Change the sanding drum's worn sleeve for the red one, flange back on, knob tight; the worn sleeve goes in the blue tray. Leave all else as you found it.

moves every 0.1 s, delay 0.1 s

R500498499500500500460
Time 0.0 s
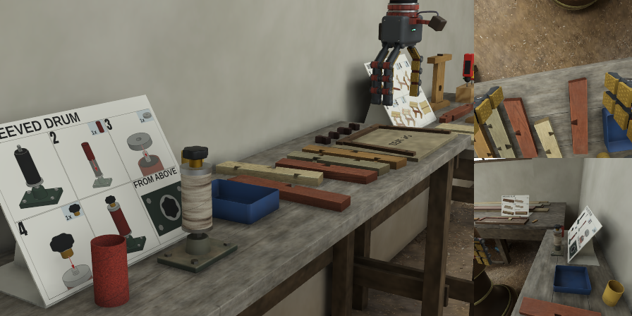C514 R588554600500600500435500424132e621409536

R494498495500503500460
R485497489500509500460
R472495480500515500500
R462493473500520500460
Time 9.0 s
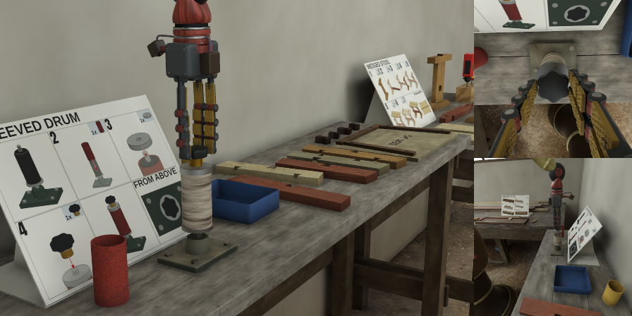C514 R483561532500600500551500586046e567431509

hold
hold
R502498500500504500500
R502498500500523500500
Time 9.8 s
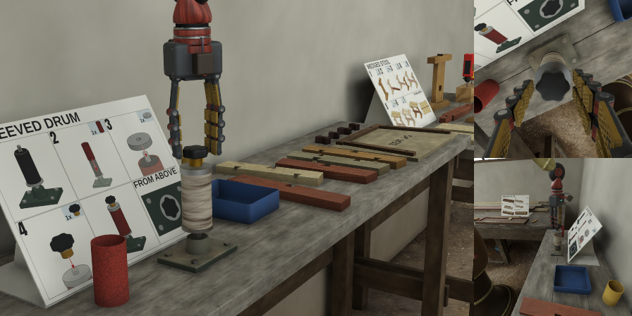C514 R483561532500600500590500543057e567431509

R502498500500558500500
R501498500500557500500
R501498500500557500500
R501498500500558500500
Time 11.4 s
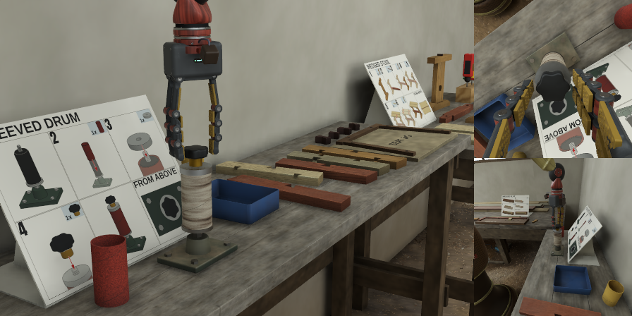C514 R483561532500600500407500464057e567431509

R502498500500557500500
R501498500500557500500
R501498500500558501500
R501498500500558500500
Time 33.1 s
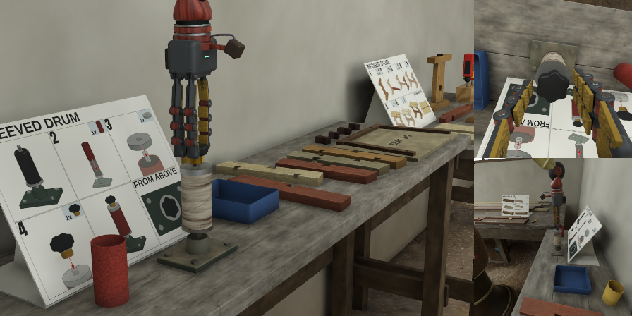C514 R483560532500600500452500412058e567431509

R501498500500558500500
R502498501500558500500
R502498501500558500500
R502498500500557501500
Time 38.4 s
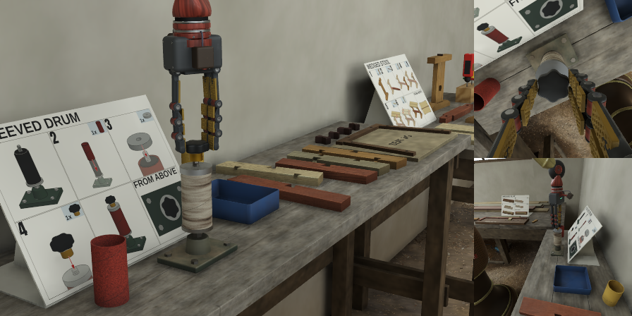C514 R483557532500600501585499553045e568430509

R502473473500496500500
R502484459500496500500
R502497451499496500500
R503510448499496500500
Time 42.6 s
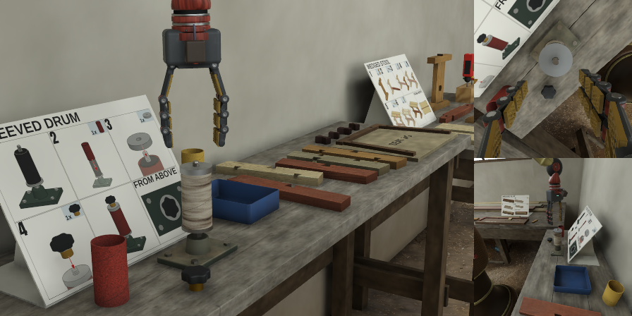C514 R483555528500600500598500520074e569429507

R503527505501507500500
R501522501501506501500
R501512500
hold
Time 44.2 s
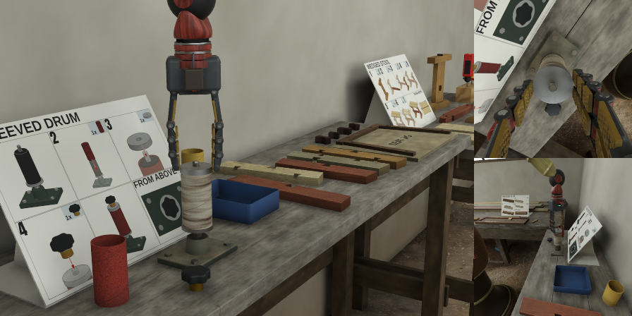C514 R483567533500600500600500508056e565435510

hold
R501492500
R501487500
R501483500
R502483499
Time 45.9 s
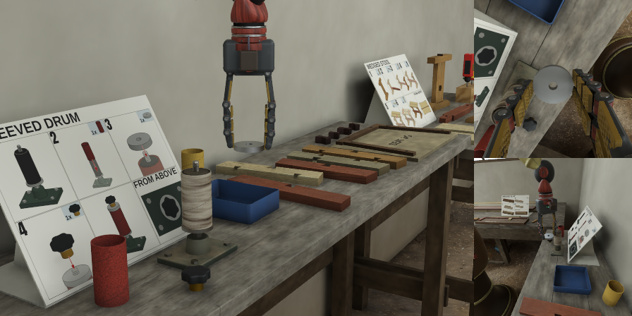C514 R508564553500600499600500497056e579425519

R511553506501504500500
R506553503501504501500
R502553501501503501500
R502551500500503501500
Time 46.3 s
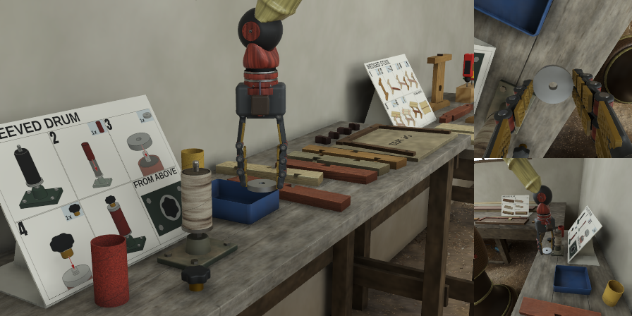C514 R513585556501600500600499492056e573436525

R501543499500503501500
R501532500500503501500
R501521500
R502514500501500501520
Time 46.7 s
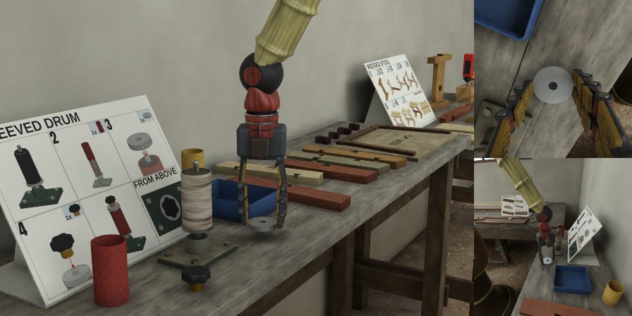C514 R513604556501600500599499488056e567448529

R501507499
hold
R500498500
hold
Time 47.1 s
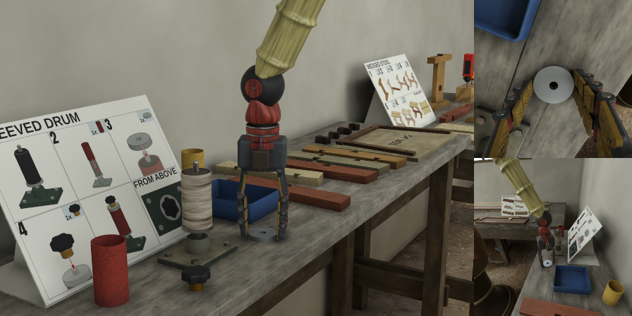C514 R513608556500600501599500488062e566451529

hold
hold
hold
R501486500
R501472500499499500500
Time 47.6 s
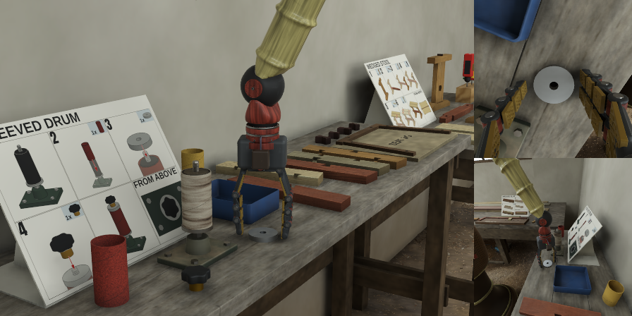C514 R513608556500600501599500488076e566451529

R500455501499498500500
R502447500500497499500
R500440499500496500500
R498440497500496500500
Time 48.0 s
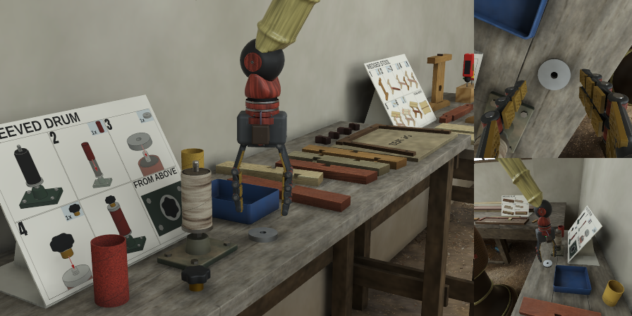C514 R513593556500600500600500490076e571441527

R492441493500496500500
R485445488500496499500
R476451481499496499500
R468458475499497499500
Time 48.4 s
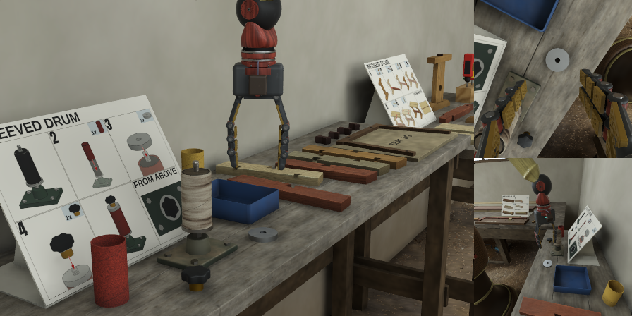C514 R510570554499600501600501496076e578427520

R462469470499497499500
R459478467500496499500
R459488467500496500500
R463497469500497501500
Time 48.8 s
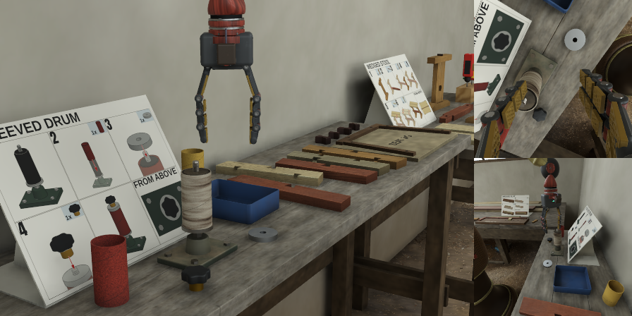C514 R495557542501600500600499500076e575426513

R475514478499497501500
R487529488499497501500
R497538496
R500538499500498501500
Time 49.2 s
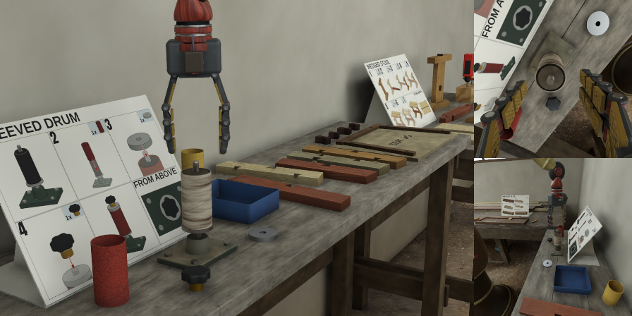C514 R483562533501600500600499505076e567432510

R502533500500498501500
R502526500500498501500
R502515500
hold
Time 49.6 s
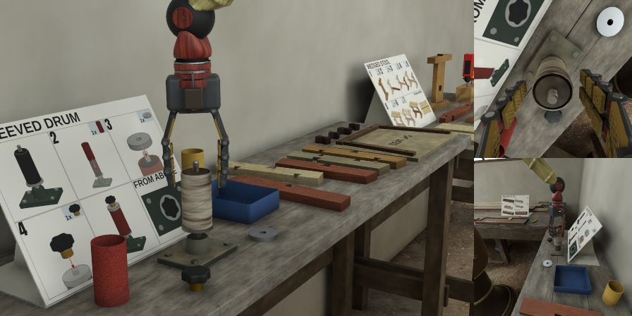C514 R483576533501600500600499507076e562440511

hold
R502498500500500500473
R502498500
hold
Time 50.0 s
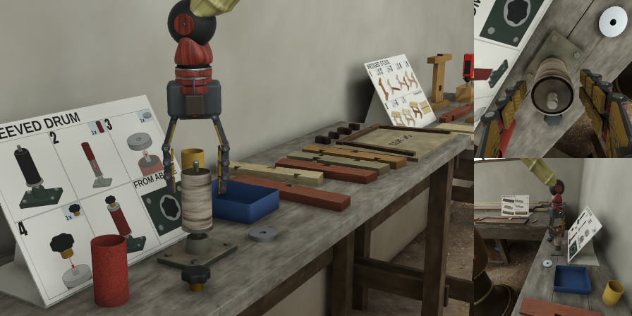C514 R483578532500600500600500508076e561441511

hold
hold
hold
hold
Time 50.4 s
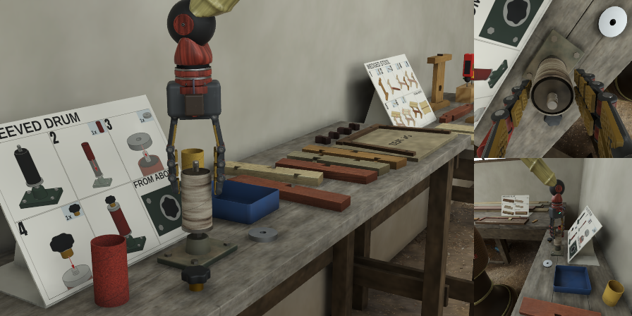C514 R483578533501600500600499508057e561441511

hold
hold
R502499500500500500496
Re493501502
hold
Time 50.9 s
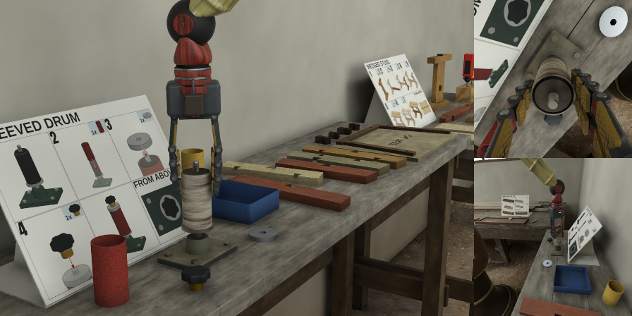C514 R483578532500600500600500508053e561441511

hold
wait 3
R502493500
R502486500
R502476500500501500500
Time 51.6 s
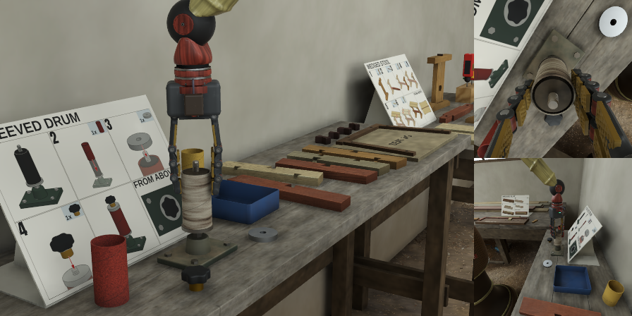C514 R483577532500600500600500508053e561440511

R502469500500502500500
R502462500500503500500
R502457500500503500500
R502455500500504500500
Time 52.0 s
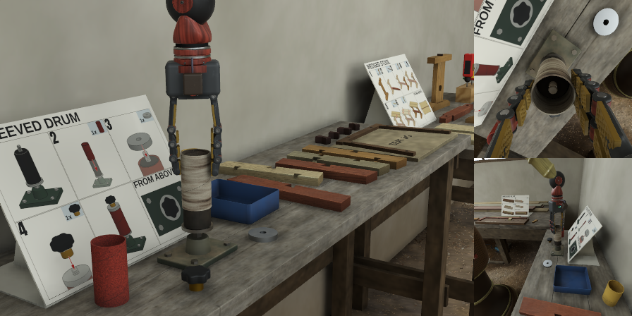C514 R483567532500600500600500505053e565434510

R502455500500504500500
R501456500500504500500
R501456502500503500500
R503460510500503500500
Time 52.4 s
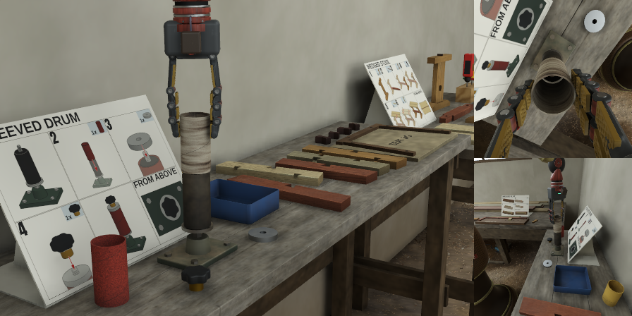C514 R483550532500600500600500500052e571426508

R506467520500504500500
R509483533499504500500
R511496544500504500500
R513507551500505500500
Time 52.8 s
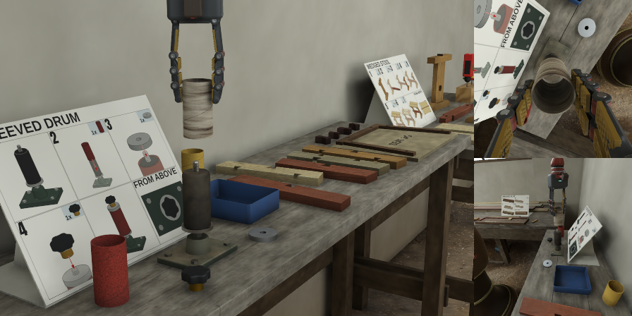C514 R485537540500600500600500495052e575421511

R513509553500505500500
R515509553500505500500
R515509553501505500500
R514509553501505501500
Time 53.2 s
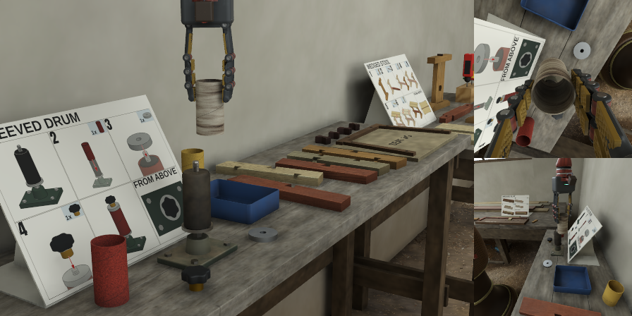C514 R489541561501600499599499488052e575425521

R514512552501505500500
R514517551501505500500
R513524547501505500500
R511534540501505501500
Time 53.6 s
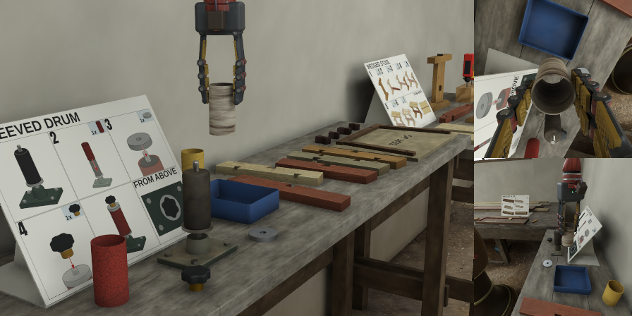C514 R494546582501600499598499481052e575431532

R509541532501505501500
R507545521501504500500
R505543513501504500500
R503534505
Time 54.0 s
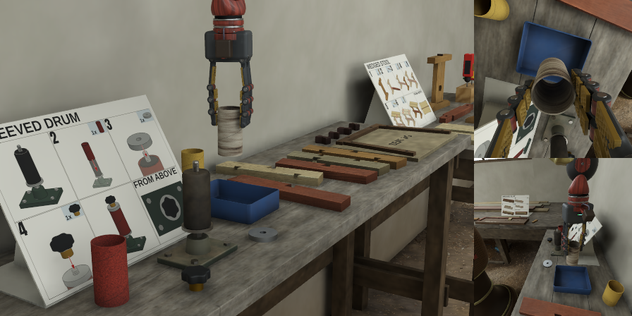C514 R497562596501600499597499475052e572442542

R502522501501502501500
R502509500
hold
hold
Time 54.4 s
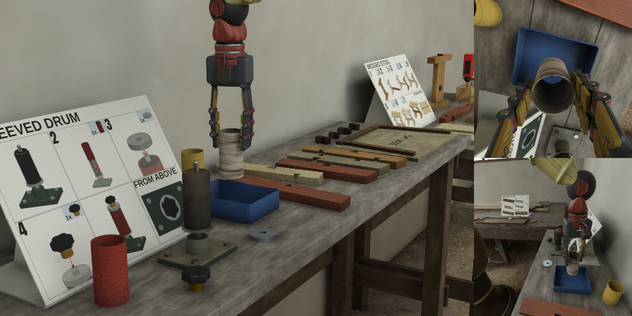C514 R498573597500600500596500472052e570448544

hold
hold
hold
R501498499
hold
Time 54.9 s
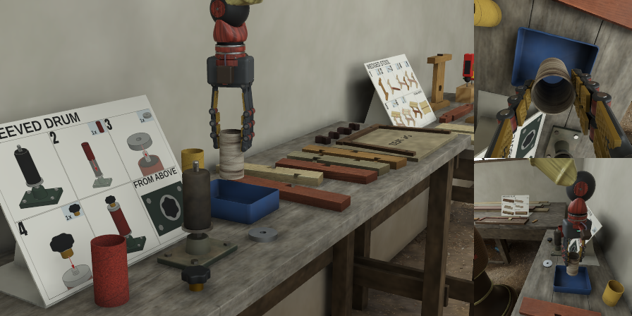C514 R498573597500600500596500472052e570448544

R501498499
hold
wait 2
R502507500
R502517500
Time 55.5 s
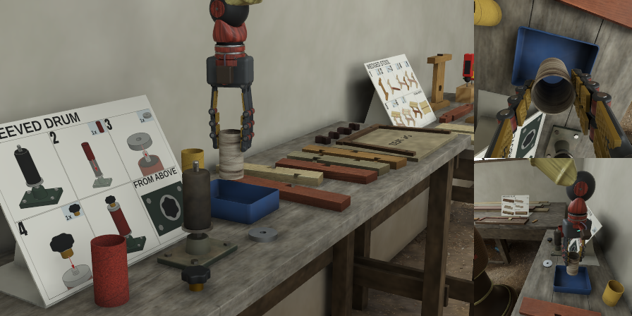C514 R498573597500600500596500472052e570448544

R502529499
R501532500
R502529499
R502522500
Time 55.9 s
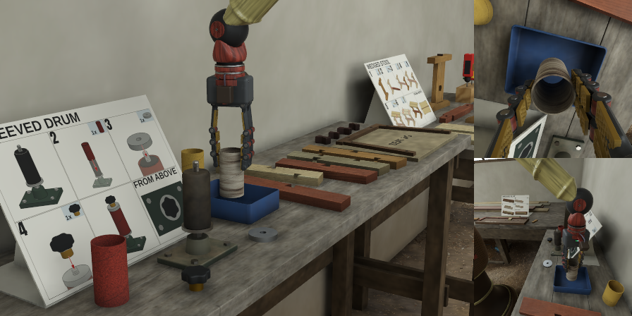C514 R498585597501600500596499472052e568454546

R502514500
R502510500500500501526
R501505500
hold
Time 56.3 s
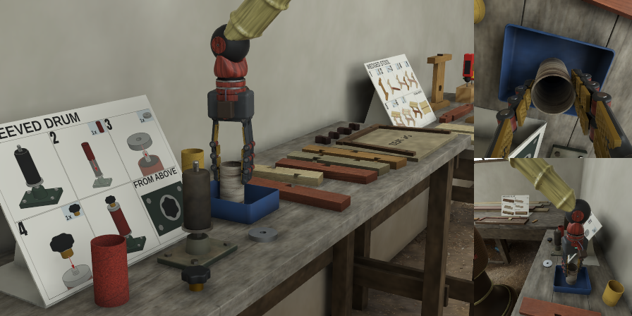C514 R498592597500600500596500472053e566459547

hold
hold
hold
hold
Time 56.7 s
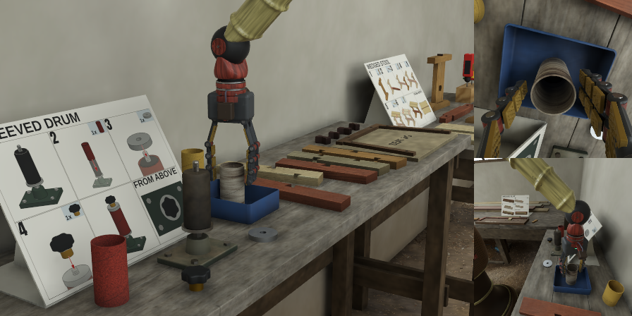C514 R498592597500600500596500472079e566459547

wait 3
R502486500500499500500
R502472500500498500500
R501455500500496500500
R501447499500494500500
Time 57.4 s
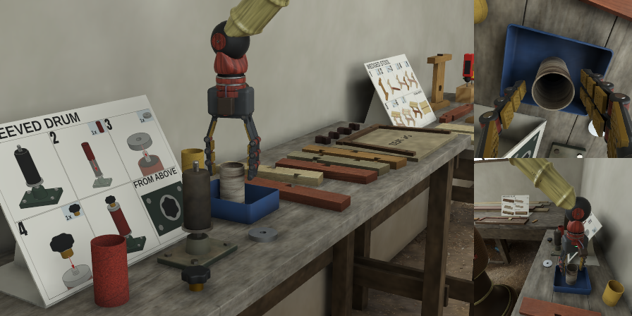C514 R498588597500600500596500473079e567456546

R499442496500493500500
R496443490500493500500
R492450478499494499500
R486458467499494499500
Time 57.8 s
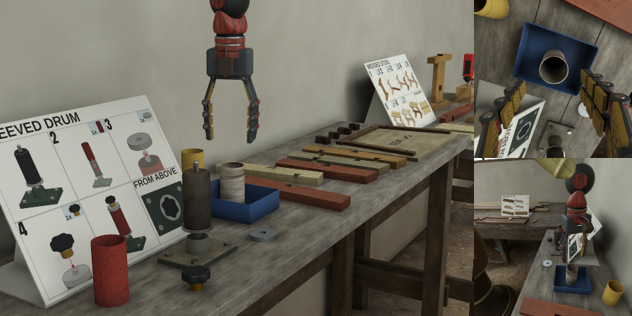C514 R497566595499600501598501482079e572443542

R482472456500493499500
R479484450500493500500
R479493447499494500500
R479496447499494500500
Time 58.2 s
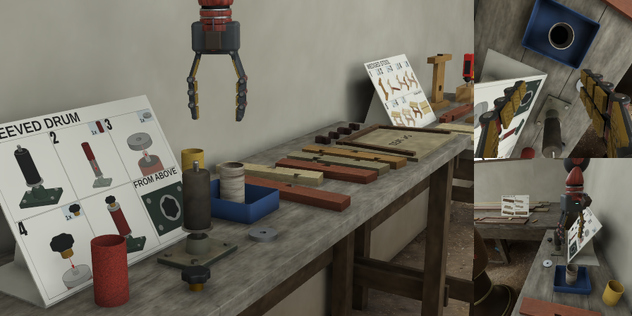C514 R490554579500600501600500491079e571436532

R479498448499493500500
R478498447500493500500
R478497447500494500500
R478497447499494500500
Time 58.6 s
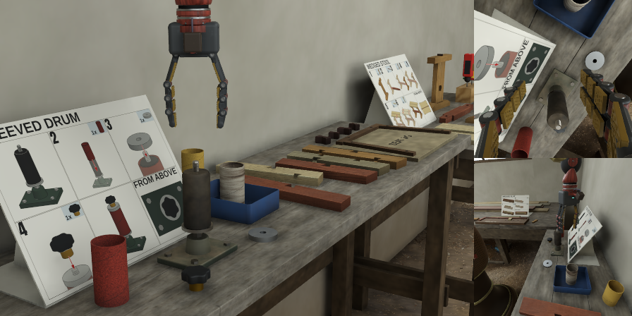C514 R481554558500600501600500500079e567435521

R479497448499493501500
R479498448499493501500
R479498447499494500500
R478498447499494500500
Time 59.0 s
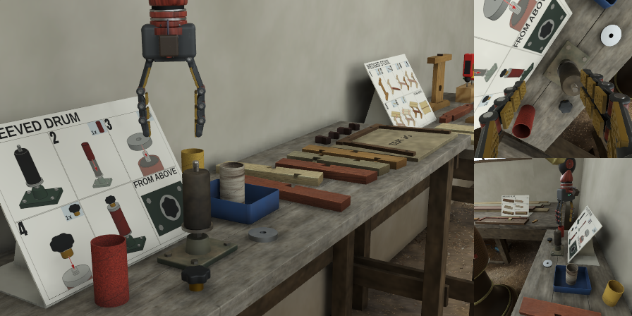C514 R471553536500600500600500509079e562435511

R478499447500493500500
R478498447500493501500
R479500447499494501500
R479504449499494501500
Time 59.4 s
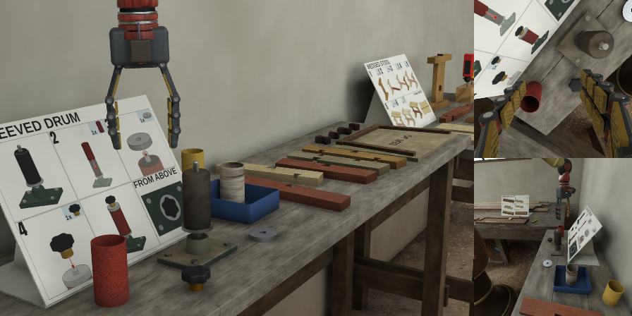C514 R462554515501600501598499518079e557439500

R481516453499494500500
R482526458500494501500
R488537469500494501500
R494541480499494501500
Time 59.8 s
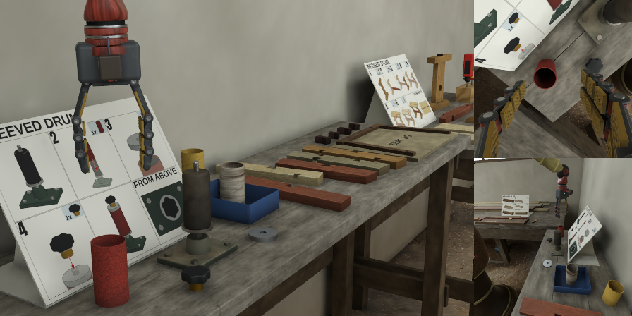C514 R453559495501600501597499526079e550448491

R499536491499495501500
R501525498499497501500
R502511501
hold
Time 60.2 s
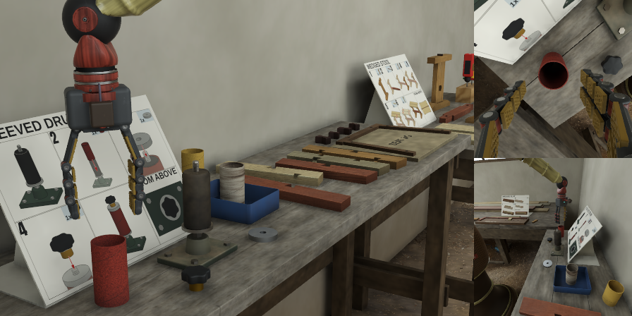C514 R451574490501600500595499533079e546457488

hold
hold
hold
hold
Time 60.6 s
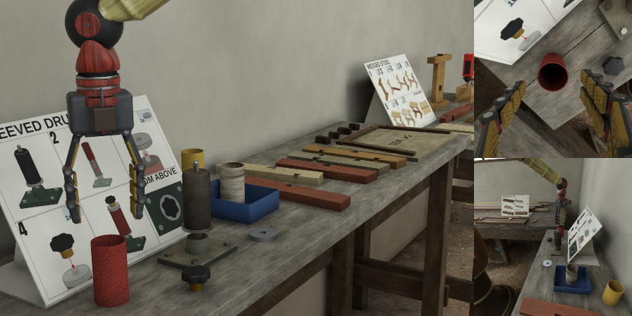C514 R451575490500600500595500533079e546458489

hold
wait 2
R502508499
R502519498
R502529498
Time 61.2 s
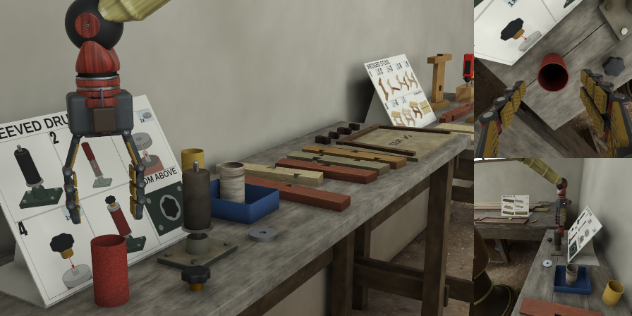C514 R451576490500600500595500533079e545458489

R501529499
R502527500
R503521500
R502511500
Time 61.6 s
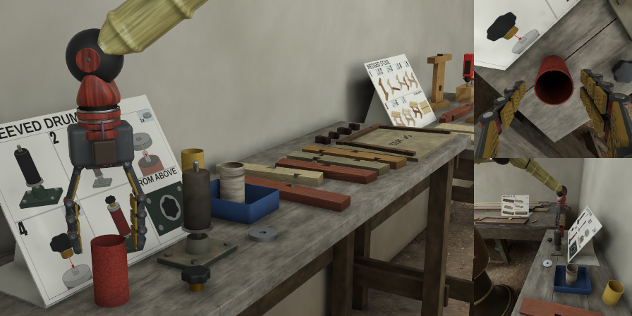C514 R451589489501600500595500533079e543466488

hold
hold
R502497500500500501470
R502498500
